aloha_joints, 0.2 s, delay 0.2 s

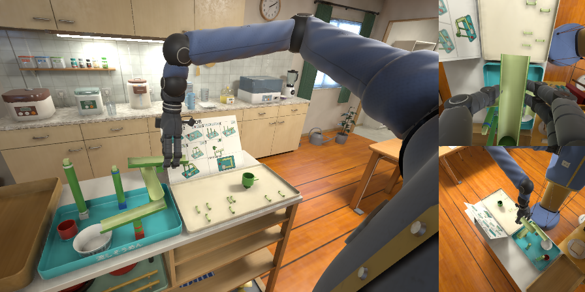R joints 111 39 -109 114 -71 11 7, 716 -142 232, 6 12 -99, -93 37 -1, 36, tips 0 -30 176, 15 29 178, -15 29 178. Torso joints 749. Base. Camera 173 191 595, 60 -67 -44, -73 -69 5
[1.945, 0.680, -1.898, 1.994, -1.242, 0.199, 0.122, 0.24, 0.000, -0.030, 0.176, 0.015, 0.029, 0.178, -0.015, 0.029, 0.178, 0.749, 0.000, 0.000, 0.000]

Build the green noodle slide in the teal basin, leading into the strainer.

[1.929, 0.490, -1.855, 1.814, -1.247, 0.243, 0.137, 0.14, 0.000, -0.011, 0.170, 0.015, 0.015, 0.174, -0.015, 0.015, 0.174, 0.749, 0.000, 0.000, 0.000]
